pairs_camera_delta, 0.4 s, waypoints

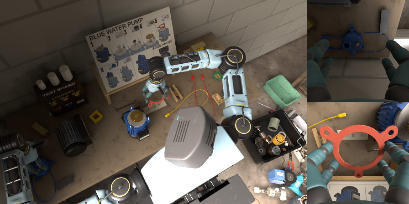R 7 -40 1133, -4 45 89, -88 41 -24, 81, tips 19 -47 131, 19 50 131, -19 44 131, -19 -44 131. L -490 237 990, -4 44 90, 48 80 -37, 94, tips 18 55 131, 19 -55 131, -19 -55 131, -19 54 131. Base. Camera 2009, 4 -45 -89

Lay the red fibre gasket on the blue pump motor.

R: position x=-65 y=+55 z=-44 rotation rx=-0.2 ry=-0.4 rz=-0.4 grip=-15 thumb thumb_x=+0 thumb_y=+2 thumb_z=+0 index index_x=+0 index_y=-4 index_z=+0 middle middle_x=+0 middle_y=-1 middle_z=+0 ring ring_x=+0 ring_y=+0 ring_z=+0 | L: position x=+0 y=+0 z=+0 grip=+1 thumb thumb_x=+0 thumb_y=+1 thumb_z=+0 index index_x=+0 index_y=+0 index_z=+0 middle middle_x=+0 middle_y=+1 middle_z=+0 ring ring_x=+0 ring_y=+0 ring_z=+0 | base forward=+0 left=+0 turn_left=+0.0
